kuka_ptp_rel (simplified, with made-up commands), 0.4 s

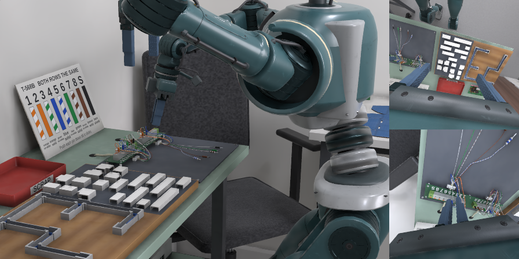R joints 94 45 -103 107 -97 67 -148, 479 -152 875, 19 14 -97, -54 84 2, 11. L joints 132 50 -98 113 -56 101 -116, 353 200 1126, 0 0 -100, 0 100 0, 110. Torso joints 349. Base. Camera -212 1418 1376, 33 -90 -29, -94 -35 1

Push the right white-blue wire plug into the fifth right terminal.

R: PTP_REL {A1 1.04, A2 -7.28, A3 0.25, A4 -5.55, A5 8.85, A6 10.73, A7 9.27}
